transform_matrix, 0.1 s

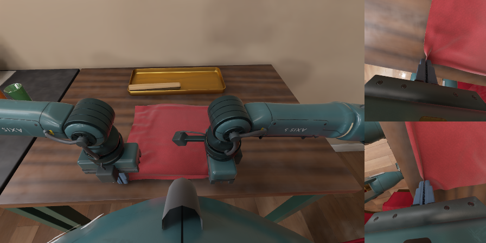R 304 -79 15, -1 -1 -100, 100 3 -1, 2. L 293 148 19, 0 1 -100, 4 -100 -1, 2. Base. Head 0 48. Camera 108 0 436, 67 0 -74, 0 -100 0
right matrix: -0.026 1.000 -0.007 0.304 1.000 0.026 -0.011 -0.079 -0.011 -0.007 -1.000 0.015; gripper: 0.002
left matrix: 0.999 0.038 -0.004 0.293 0.038 -0.999 0.009 0.148 -0.004 -0.010 -1.000 0.019; gripper: 0.002
base: 0.000 0.000 0.000
head: 0.000 0.837

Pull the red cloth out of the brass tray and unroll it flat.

right matrix: -0.026 1.000 -0.008 0.304 1.000 0.026 -0.012 -0.080 -0.012 -0.008 -1.000 0.016; gripper: 0.024
left matrix: 0.999 0.038 -0.004 0.293 0.038 -0.999 0.018 0.148 -0.003 -0.018 -1.000 0.019; gripper: 0.024
